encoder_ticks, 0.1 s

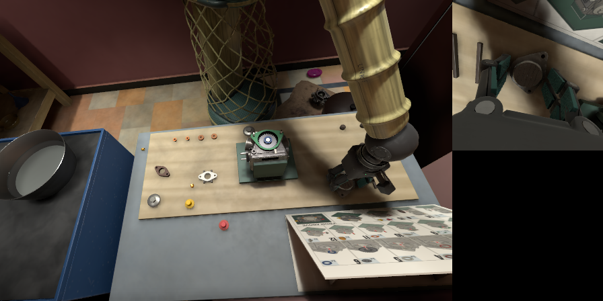R joints 112 26 7 73 -25 -40 -139, 852 -480 35, 0 0 -100, -68 -73 0, 70. Torso joints 743. Camera 785 -843 670, -39 29 -87, 74 67 -10
3323,2347,2124,2879,1759,1591,463,70,743

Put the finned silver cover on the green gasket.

3323,2348,2125,2879,1759,1590,463,43,743
